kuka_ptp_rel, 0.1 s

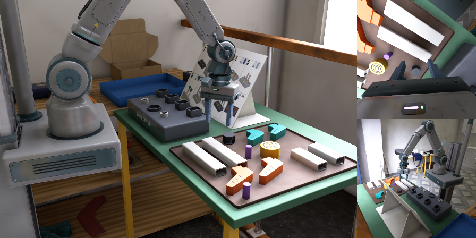R joints 3 30 0 116 -1 35 -46, 503 -26 113, -3 -1 -100, -69 72 1, 60. Torso joints 548. Base. Camera 37 -1063 560, 28 89 -36, 95 -31 -2

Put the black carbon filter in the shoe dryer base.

PTP_REL {A1 -1.11, A2 2.54, A3 0.53, A4 -2.83, A5 -0.44, A6 0.04, A7 0.06}
